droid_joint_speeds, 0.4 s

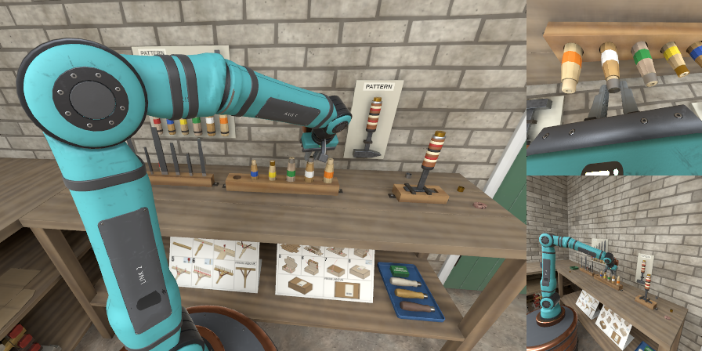R joints 69 -2 110 35 58 -75, 388 -540 144, 56 -9 -83, 15 99 0, 22. Camera -296 -140 507, 83 -26 -49, -31 -95 -1

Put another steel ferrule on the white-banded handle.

[-0.01, 0.00, 0.02, 0.00, -0.03, -0.01, 0.68]
